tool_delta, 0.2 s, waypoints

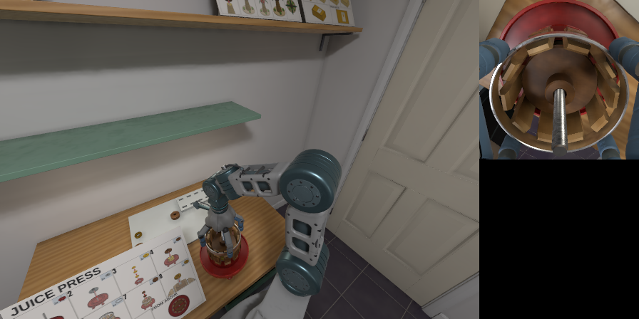R -67 623 399, 1 100 0, 91 0 41, 135, tips 0 -76 157, 77 0 159, 0 78 158, -78 0 158. Base. Camera 780, 0 55 83, 100 0 0

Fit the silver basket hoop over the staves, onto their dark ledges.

R500501511500500500485t500511501i485501501m498482502r517501502 B500500500
